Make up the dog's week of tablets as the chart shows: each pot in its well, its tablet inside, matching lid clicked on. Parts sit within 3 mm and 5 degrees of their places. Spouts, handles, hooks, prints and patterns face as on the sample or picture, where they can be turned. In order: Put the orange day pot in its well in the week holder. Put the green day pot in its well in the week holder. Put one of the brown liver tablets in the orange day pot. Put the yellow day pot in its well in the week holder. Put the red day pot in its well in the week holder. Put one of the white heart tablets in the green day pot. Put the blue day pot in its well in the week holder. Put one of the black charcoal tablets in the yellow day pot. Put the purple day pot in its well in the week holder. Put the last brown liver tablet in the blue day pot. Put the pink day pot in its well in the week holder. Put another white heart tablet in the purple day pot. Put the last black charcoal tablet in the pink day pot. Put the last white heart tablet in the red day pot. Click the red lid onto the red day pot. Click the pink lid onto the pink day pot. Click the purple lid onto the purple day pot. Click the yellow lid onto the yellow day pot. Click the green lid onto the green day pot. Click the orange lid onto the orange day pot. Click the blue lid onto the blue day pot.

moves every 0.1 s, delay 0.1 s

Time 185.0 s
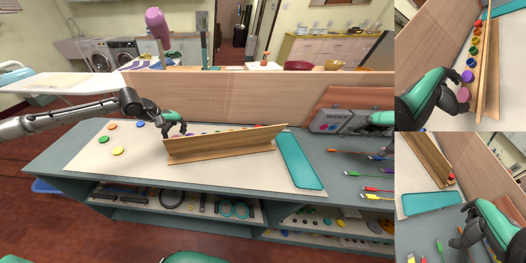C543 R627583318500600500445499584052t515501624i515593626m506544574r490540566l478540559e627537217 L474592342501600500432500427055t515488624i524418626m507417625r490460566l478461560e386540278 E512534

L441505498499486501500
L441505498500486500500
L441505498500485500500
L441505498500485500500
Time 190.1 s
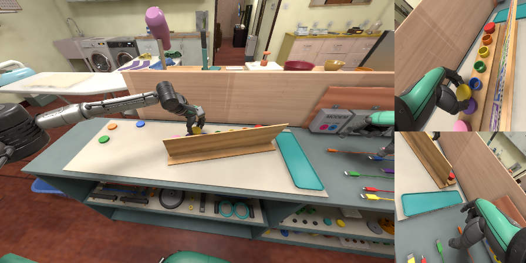C543 R627583318500600500446500584052t515501624i515593626m506544574r490540566l478540559e627537217 L500593352499600500439499421040t515482624i524427625m506427625r490458556l478458551e408542297 E512534

L555501507501507499500e547503519
L555500508501507500500e548502516
L550499507501506500500e546502512
L543500505501505500500e540502508
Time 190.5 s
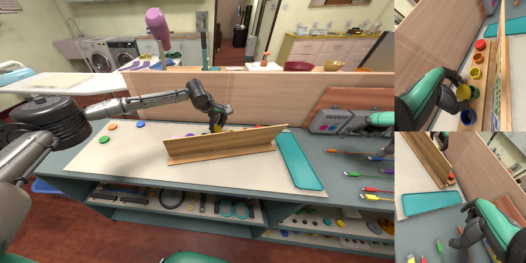C543 R627583318500600500446500584052t515501624i515593626m506544574r490540566l478540559e627538217 L522594355500600499432499427040t515482624i524427625m506427625r490458556l478458551e427543305 E512534

L531499504501504499500e529500504
L520500503
L509499502500501499500
hold
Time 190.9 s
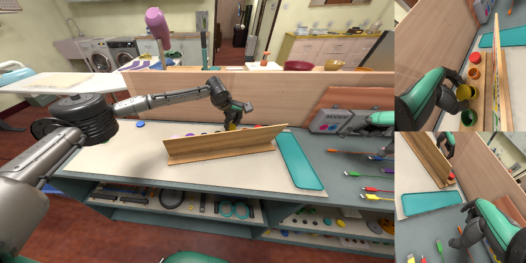C543 R627583318500600500446500584052t515501624i515593626m506544574r490540566l478540559e627537217 L536594357500600500428499431040t515482624i524427625m506427625r490458556l478458551e440543307 E512534

hold
hold
hold
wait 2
L500501498503500500500
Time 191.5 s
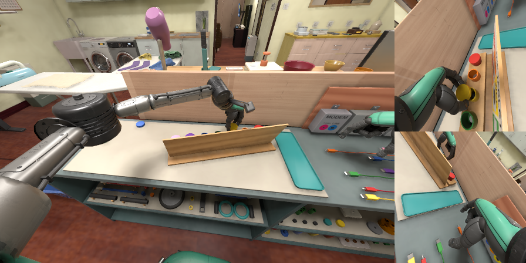C543 R627583318500600500446500584052t515501624i515593626m506544574r490540566l478540559e627538217 L537594357500600499427500431040t515482624i524427625m506427625r490458556l478458551e441543307 E512534

L500503495506500501500
L501505492508500501500
L502505491509500501500
L502505492509500501500
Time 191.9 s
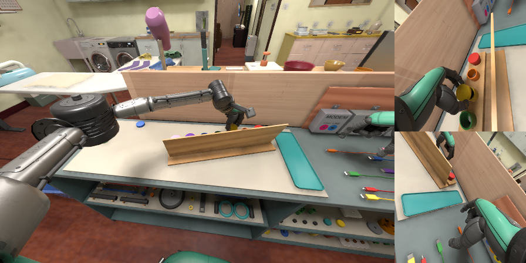C543 R627583318500600500446500584052t515501624i515593626m506544574r490540566l478540559e627538217 L537595356499600506427504431040t515482624i524427625m506427625r490458556l478458551e440543307 E512534

L501505493508500501500t502488498r500499500
L500504496
L499504499
L499503502
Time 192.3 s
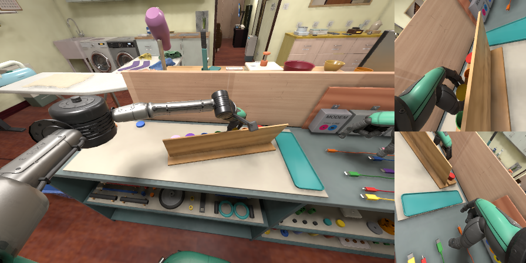C543 R627583318500600500446500584052t515501624i515593626m506544574r490540566l478540559e627538217 L538597354498599517427510432040t516482624i524427625m506427625r490457556l478458551e438544307 E512534

L500503503
L500502503496500500500
L500503502492500500500
L500503502490500499500
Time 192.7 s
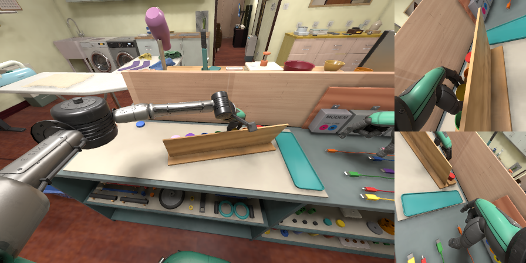C543 R627583318500600500446500584052t515501624i515593626m506544574r490540566l478540559e627538217 L537598355498599515427509432040t516482624i524427625m506427625r490457556l478458551e439545307 E512534

L500503501489500499500
Lt500488498
L500500500497500500500
hold
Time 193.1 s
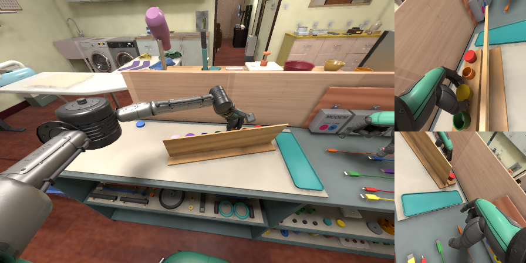C543 R627583318500600500446500584052t515501624i515593626m506544574r490540566l478540559e627538217 L538599355499600502427500431040t516482624i524427625m506427625r490457556l478458551e441546307 E512534

hold
hold
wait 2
L500499500500502500500t500494499i499503499m500503499
Lt500501500i500501500m500501500
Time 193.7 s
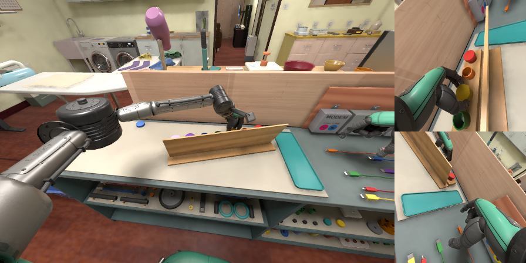C543 R627583318500600500446500584052t515501624i515593626m506544574r490540566l478540559e627538217 L538599355499600501427500431040t516482624i524427625m506427625r490457556l478458551e441546307 E512534

L500499500500502500500i500499500m500499500
Lt500501500i500498500m500498500
L499498500t500501500i500497500m500497500
L499495500t500502500i500497500m500497500
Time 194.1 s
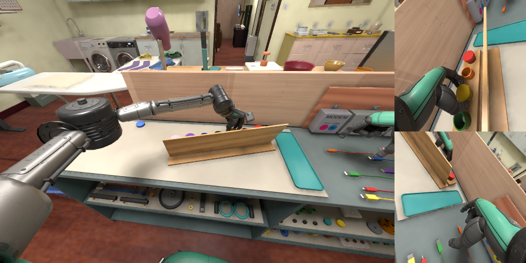C543 R627583318500600500446500584052t515501624i515593626m506544574r490540566l478540559e627538217 L538599355499600501425500433044t516484624i524425625m506425625r490457556l478458551e441546307 E512534

L500490500t500504500i500495500m500495500r500502503l500501503
L498487498499500499500t499503500r500503504e497492501
L488490488m500497500r500502507l501502506
L478498479
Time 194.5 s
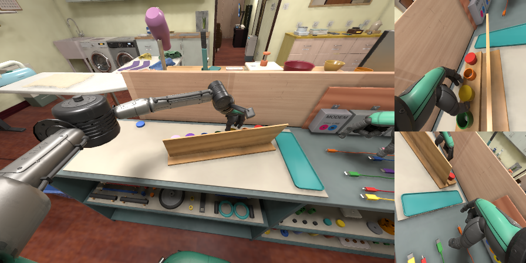C543 R627583318500600500446500584052t515501624i515593626m506544574r490540566l478540559e627538217 L537595354500600501426500433052t516487624i524420625m506420625r490459559l478459554e440544307 E512534

L481508483r500500504l500500503
L492515493r500500502l500500502
L500518499499500500500r500500502l500500502
L500519500r500500502
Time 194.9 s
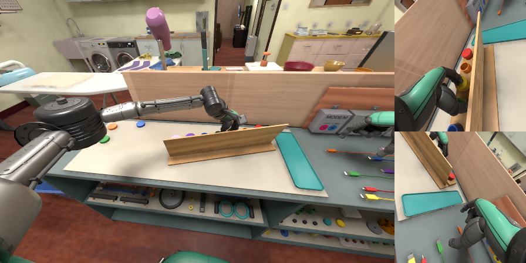C543 R627583318500600500446500584052t515501624i515593626m506544574r490540566l478540559e628538218 L532597349501600501425501433052t515487624i524421625m506421625r490460564l478460558e432545306 E512534

L499519500i500498501m500498501
L498516499i500497501m500497501
L498504499i500496501m501496502
L498491500t500501500i500495501m501495502e502490502
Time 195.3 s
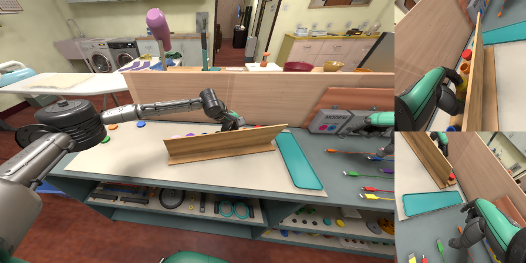C542 R627583318500600500446500584052t515501624i515593626m506544574r490540566l478540559e628538218 L532598350503600503426504433051t515487624i523421625m506421624r490460566l478460559e432546306 E512534

L495484501i500495501m501496502
L488481501499499501500i500498500m500498500
L470488501500496501500i500501499m500501499
L453495503500494500500
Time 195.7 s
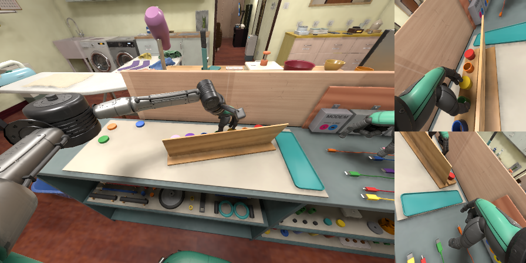C543 R627583318500600500446500584052t515501624i515593626m506544574r490540566l478540559e627537217 L528592349500600500426500432056t515488624i524417626m507417626r490460566l478460559e429542305 E512534

L442500505499493500500i500501500
L440501505499493500500e454496480
L440500504499493501500
L441500504500493501500
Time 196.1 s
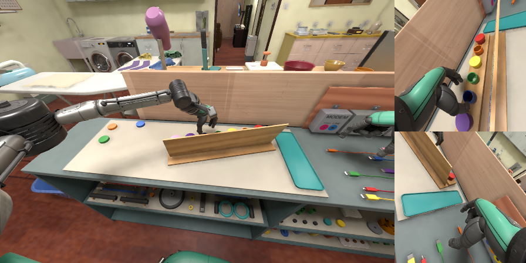C543 R627583318500600500446500584052t515501624i515593626m506544574r490540566l478540559e627538217 L505592351500600500433500425055t515488624i524418625m507418625r490460566l478460559e413542299 E512534

L440501504500492500500
L440501504500492500500
L440501504499493500500
L441501504499493501500e471494470
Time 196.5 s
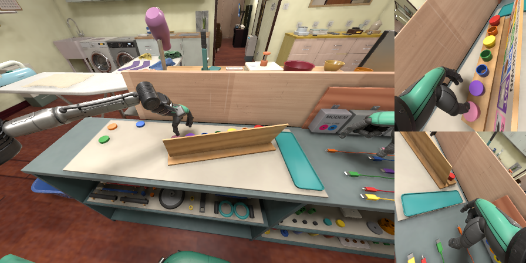C543 R627583318500600500446500584052t515501624i515593626m506544574r490540566l478540559e627538217 L481592353500600501442501419055t515488624i524418625m507418625r490460566l478460559e397541288 E512534

L441500505500493500500e474494469
L441500504500493500500e476495468
L439500504500493500500e479495469
L440501504500493501500
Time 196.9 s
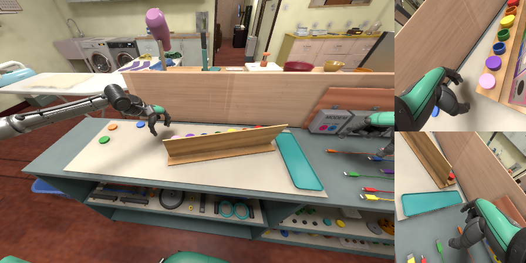C543 R627583318500600500446500584052t515501624i515593626m506544574r490540566l478540559e627538217 L457593355500600500450501413055t515488624i524418625m507418625r490460566l478460559e385539276 E512534

L440500505500493501500
L441500504499493500500
L440500504499492500500
L440501504500492500500
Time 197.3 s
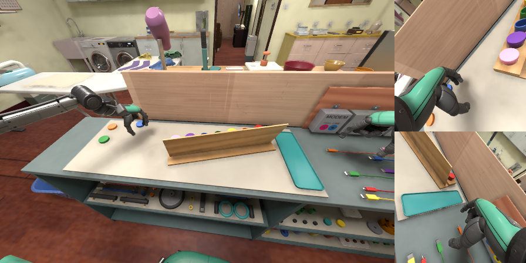C543 R627583318500600500446500584052t515501624i515593626m506544574r490540566l478540559e627537217 L433592357500600500459500409055t515488624i524418625m507418625r490460566l478460559e379537264 E512534

L440501504500493500500
L441501504500493501500
L441500504500493501500
L442501503500493500500
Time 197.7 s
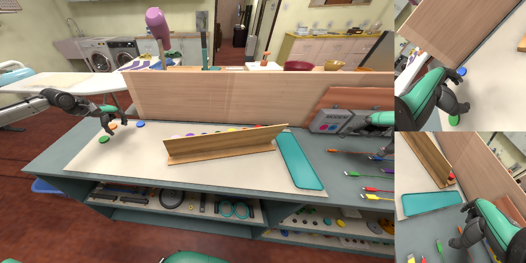C543 R627583318500600500446500584052t515501624i515593626m506544574r490540566l478540559e627538217 L408593359500600500469500405055t515488624i524418625m507418625r490460566l478460559e376536257 E512534

L447504503500493500500
L454508503500493501500
L469511502500495501500
L482511501
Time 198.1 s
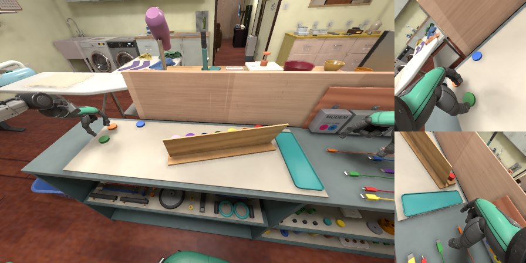C543 R627583318500600500446500584052t515501624i515593626m506544574r490540566l478540559e627538217 L388595360500600500478500403055t515488624i524418625m507418625r490460566l478460559e375536254 E512534

L493507500
hold
hold
L500500500
hold
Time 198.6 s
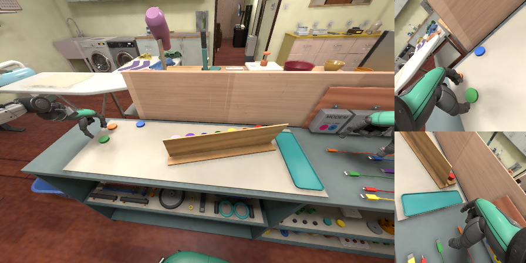C543 R627583318500600500446500584052t515501624i515593626m506544574r490540566l478540559e627538217 L385598360500600500479500402055t515488624i524418625m507418625r490460566l478460559e375536254 E512534

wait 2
L500507499
L500515499500499500500
L500524499
L500526500t500497500i500503500m500503500
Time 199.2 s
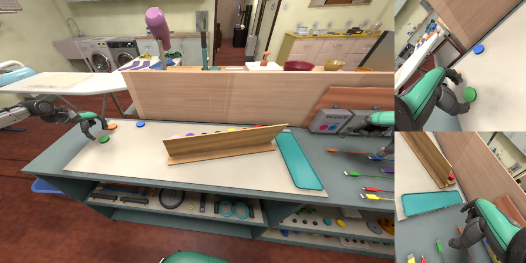C543 R627583318500600500446500584052t515501624i515593626m506544574r490540566l478540559e627538217 L385602360500600500479500402055t515488624i524418625m507418625r490460566l478460559e375537255 E512534

L500523500t500495500i500505500m500505500
L500515500i500505500
L501507499t500496500i500505500m500505500
L500502499t500496500i500505500m500505500
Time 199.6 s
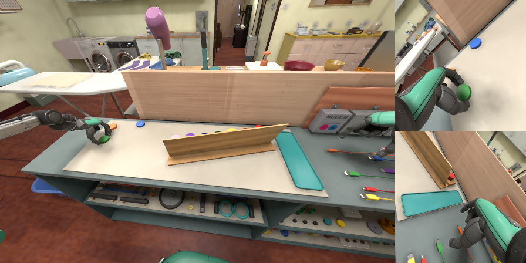C543 R627583318500600500446500584052t515501624i515593626m506544574r490540566l478540559e627537217 L385610360500600500480500402046t515484624i523423625m507423625r490460566l478460559e376538257 E512534

Lt500496500i500505500m500505500
Lt500501500i500505500m500502500
Lt500498500i500501500
L500499500t500493499i500502499m500502499r500500499l501500499
L500491500t501487498i500503499m500504499r500500497l501500497
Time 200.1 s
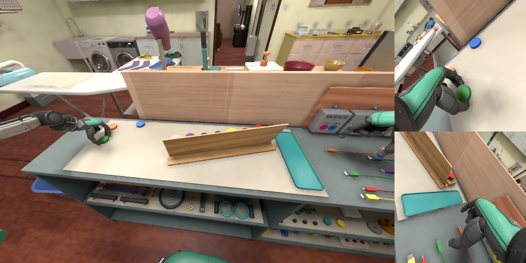C543 R627583318500600500446500584052t515501624i515593626m506544574r490540566l478540559e627538217 L385610360500600500480500402042t515484624i524427626m507426625r490460566l478460559e376538257 E512534

L501479500500501500500i499505499
L505463500500503500500t501488498i499506499m499506498r500500497
L513455500500505500500i499507499r500500497l500500498
L530463499500507500500m500507498l500500498
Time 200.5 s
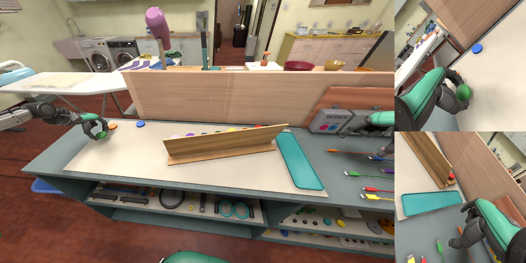C543 R627583318500600500446500584052t515501624i515593626m506544574r490540566l478540559e627537217 L386600360500600500477500403040t515481624i524426625m506426625r490460563l479460556e376537255 E512534

L546479499500508500500m500506499r500500497l500500498
L557493499500508499500r500500497l500499498
L560499499500508499500
L560501499500507499500r500499497l500499498
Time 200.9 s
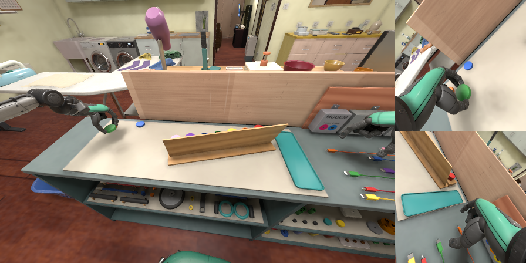C543 R627583318500600500446500584052t515501624i515593626m506544574r490540566l478540559e627538217 L405592359500600500467500406040t515481624i524427625m506427625r490460559l479460553e375536255 E512534

L560501498500507500500
L560500498500507500500e507501521
L560500498500507500500t500489498r499499499l500499499
L560499499500507499500
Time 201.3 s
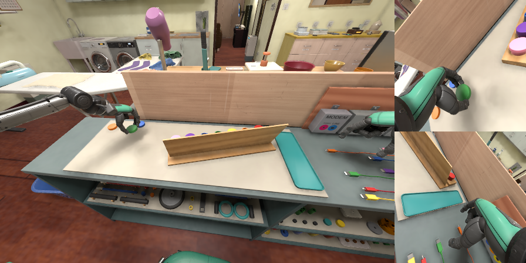C543 R627583318500600500446500584052t515501624i515593626m506544574r490540566l478540559e627538217 L429593359500600500458500409040t515481624i524427625m506427625r490459557l478459552e378538262 E512534

L560502498499507499500
L560500498500507499500i499506499r500498499
L560500498500507500500e518502529
L560500498500507500500
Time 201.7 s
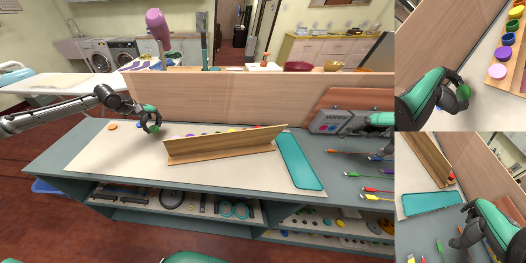C543 R627583318500600500446500584052t515501624i515593626m506544574r490540566l478540559e627538217 L454593358500600500449500414040t515481624i523427625m506427625r490457556l478458551e383539273 E512534

L560499498501507500500
L560500498501507500500
L560500498500507500500
L559500498500507500500e534501530
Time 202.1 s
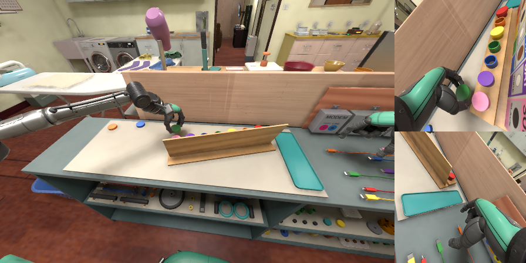C543 R627583318500600500446500584052t515501624i515593626m506544574r490540566l478540559e627538217 L478593357500600500441500420040t515481624i523427625m506427625r490457556l478458551e393541285 E512534

L559500498500507499500e536500528
L560500498501507499500e539501526
L559501497500507500500e542503524
L555500498500507500500e540502520
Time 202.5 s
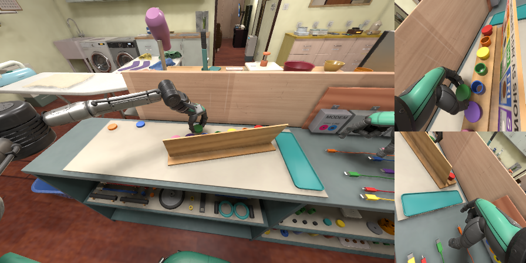C543 R627583318500600500446500584052t515501624i515593626m506544574r490540566l478540559e627538217 L502594356500600500433500426040t515481624i523427625m506427625r490457556l478458551e408541297 E512534

L548500498501506500500
L535500499501504499500
L522499499
L510499500500501500500
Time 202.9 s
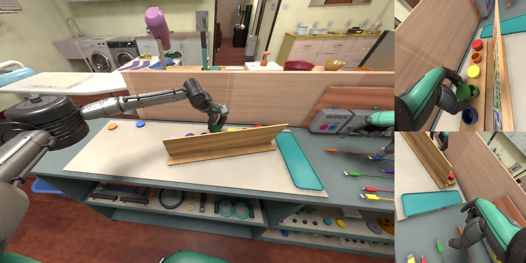C543 R627583318500600500446500584052t515501624i515593626m506544574r490540566l478540559e627538217 L520594355500600500428500431040t515481624i523427625m506427625r490457556l478458551e423542304 E512534

hold
hold
hold
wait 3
L500502498503500500500
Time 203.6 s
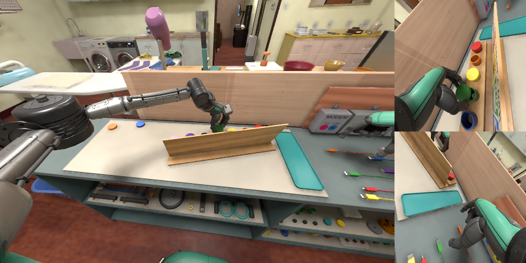C543 R627583318500600500446500584052t515501624i515593626m506544574r490540566l478540559e627538217 L521593355500600500427500431040t515481624i523427625m506427625r490457556l478458551e426542305 E512534

L500503495505500500500
L501505492508500500500
L502506492509500500500
L502506492509500501500
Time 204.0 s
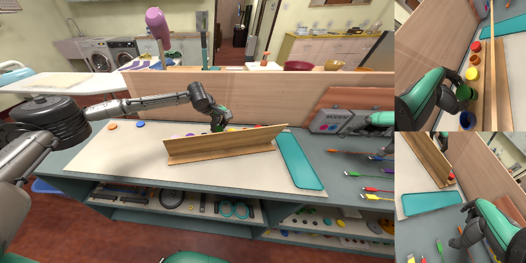C543 R627583318500600500446500584052t515501624i515593626m506544574r490540566l478540559e627538217 L521595354500600506427504431040t515481624i523427625m506427625r490457556l478458551e424543304 E512534

L501505493507500501500
L500504495504500500500
L500504499
L500503502
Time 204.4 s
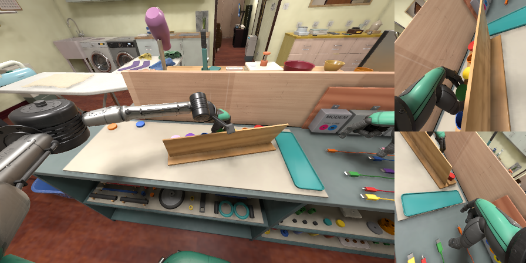C543 R627583318500600500446500584052t515501624i515593626m506544574r490540566l478540559e627538217 L522597351499599516427511432040t515481624i523427625m506427625r490457556l478458551e423545303 E512534

L500502504
L499502504496500500500t499489498m501506498
L500503503493500500500e504495502
L500503502490500500500
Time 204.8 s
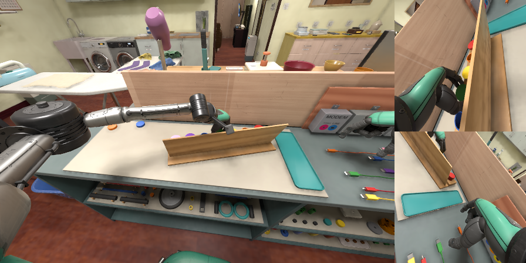C543 R627583318500600500446500584052t515501624i515593626m506544574r490540566l478540559e627538217 L522598352499599515427510432040t515481624i523427625m506427625r490457556l478458551e423545303 E512534

L500502501489500500500
L500501500492500500500
hold
Lt501488499
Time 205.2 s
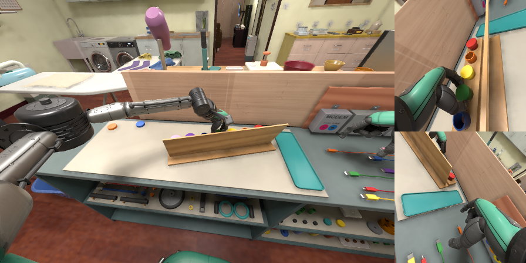C543 R627583318500600500446500584052t515501624i515593626m506544574r490540566l478540559e627537217 L522599352499600501427500431040t514482624i523427625m507427625r490457556l478458551e426544304 E512534

hold
hold
hold
hold
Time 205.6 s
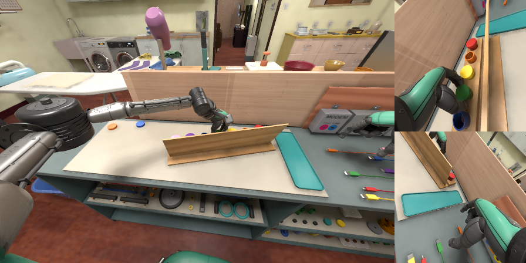C543 R627583318500600500446500584052t515501624i515593626m506544574r490540566l478540559e627537217 L522599352499600501427500431040t514482624i523427625m507427625r490457556l478458551e426544304 E512534

L500500500500501500500t501494499i500503499m500503499
L500500500500502500500t500500499i500501500m500501500
L500500500500502500500t500501500i500499500m500499500
Lt500501500i500498500m500498500
L499498500t500502500i500497500m500497500
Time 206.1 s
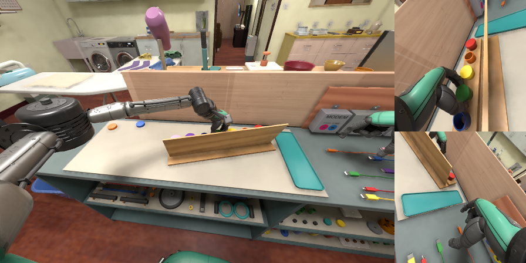C543 R627583318500600500446500584052t515501624i515593626m506544574r490540566l478540559e627537217 L522599353499600501426500433043t514484624i524426625m507426625r490457556l478458551e426544304 E512534

L499495500t500502500i500497500m500497500
L500490500t500504500i500495500m500495500r500502504l501502502
L498487498499500499500t501503500r500501503l500501503
L487490488t501501500i500497500r500502507l501502506
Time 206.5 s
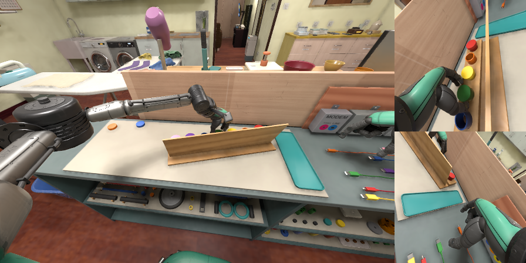C543 R627583318500600500446500584052t515501624i515593626m506544574r490540566l478540559e627537217 L522597352499600501426500433050t514487624i524422625m507421625r490458558l478459552e425543304 E512534

L477497480m499499500r500500504
L481507483i500499500r500500504l500500503
L492514492r500500502l500500502
L500518498r500500502l500500502
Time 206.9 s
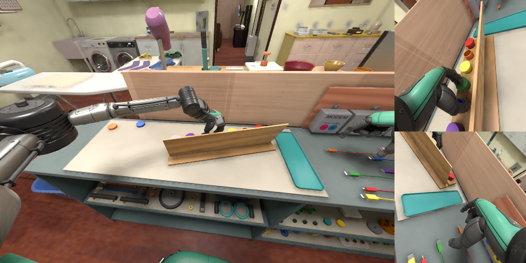C543 R627583318500600500446500584052t515501624i515593626m506544574r490540566l478540559e628538218 L516597347500600501426501433052t515487624i524420625m506420625r490458563l478460557e418543302 E512534

L500520499
L499520499r500501501
L498517499i501497501r500501501
L498504499m501497502e503495502
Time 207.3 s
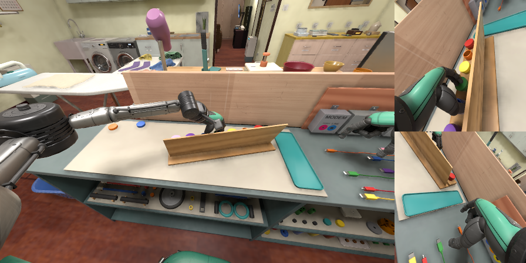C542 R627583318500600500446500584052t515501624i515593626m506544574r490540566l478540559e628538218 L516598348503600503426505433050t515487624i523422624m506422624r490459565l478460559e417545302 E512534

L498491499t500501500i501495502m501496502r500500501
L495485501m501496502r500500501
L489482503499499501500m500499500
L471489508499496501500i500501499
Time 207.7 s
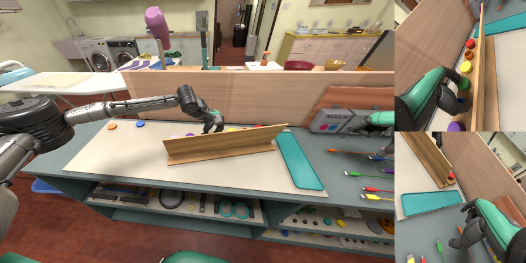C543 R627583318500600500446500584052t515501624i515593626m506544574r490540566l478540559e627537217 L514594347500600500426501433056t515487624i524417626m507417626r490459566l478460559e416542301 E512534

L454497512500493500500m500501499
L444503515500492500500e466497480
L442503516500492500500i500501500m500501500
L443502516500492500500
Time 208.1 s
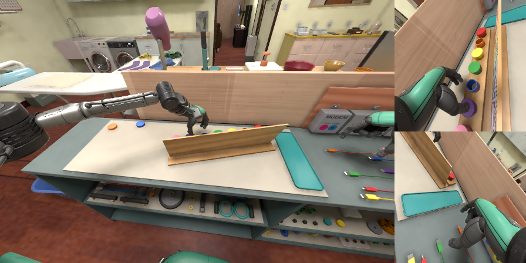C543 R627583318500600500446500584052t515501624i515593626m506544574r490540566l478540559e627538217 L496593352500600501432501426055t515488624i524418625m507418625r490460566l478460559e406541296 E512534

L442503515499492500500
L442503516500492501500
L442502516500492501500
L442503516500493500500
